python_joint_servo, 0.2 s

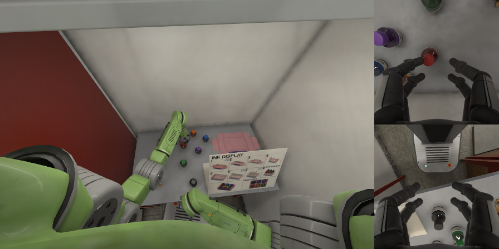R joints -75 -47 37 104 142 115 127, 132 -13 76, 0 0 -100, 1 100 0, 60, tips 18 -38 147, 18 37 147, -18 37 147, -18 -38 147. L joints -12 -8 53 47 142 114 76, 496 108 94, -1 1 -100, -20 98 1, 48, tips 18 32 147, 18 -32 147, -18 -32 147, -18 32 147. Torso joints 843. Base. Camera 104 9 878, 56 8 -82, 13 -99 0
right.servo_j([-1.304, -0.820, 0.651, 1.810, 2.474, 2.008, 2.217])
right.gripper.move(0.060)
right.move_thumb(0.018, -0.038, 0.147)
right.move_index(0.018, 0.037, 0.147)
right.move_middle(-0.018, 0.037, 0.147)
right.move_ring(-0.018, -0.038, 0.147)
left.servo_j([-0.216, -0.143, 0.930, 0.827, 2.480, 1.988, 1.329])
left.gripper.move(0.048)
left.move_thumb(0.018, 0.032, 0.147)
left.move_index(0.018, -0.032, 0.147)
left.move_middle(-0.018, -0.032, 0.147)
left.move_ring(-0.018, 0.032, 0.147)
torso.move(0.843)
base.move(0.000, 0.000, 0.000)

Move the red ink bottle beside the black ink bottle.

right.servo_j([-1.310, -0.819, 0.651, 1.810, 2.472, 2.010, 2.223])
right.move_index(0.018, 0.038, 0.147)
right.move_middle(-0.018, 0.038, 0.147)
left.servo_j([-0.238, -0.118, 0.900, 0.823, 2.500, 1.960, 1.366])
left.move_index(0.018, -0.032, 0.146)
left.move_middle(-0.018, -0.032, 0.146)
left.move_ring(-0.018, 0.032, 0.146)
